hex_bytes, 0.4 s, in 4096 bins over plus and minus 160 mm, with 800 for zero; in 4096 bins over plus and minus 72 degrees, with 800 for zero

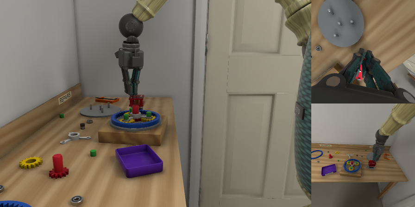R -94 202 987, -3 100 4, 88 1 47, 7. Camera 295, 0 25 97, 100 0 0

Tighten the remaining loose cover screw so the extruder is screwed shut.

7B98887FF7B07FCDB2FFF
